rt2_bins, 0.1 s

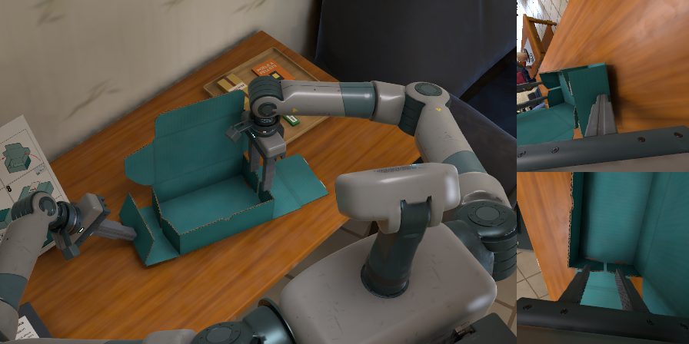R 606 -129 85, -1 0 -100, 100 -3 -1, 54. L 612 204 57, -1 -69 -72, 1 72 -69, 0. Base. Camera -324 468 1420, 54 -34 -77, -49 -87 5

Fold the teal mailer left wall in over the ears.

0 128 128 128 128 128 128 150 129 123 131 128 128 128 215 128 128 128
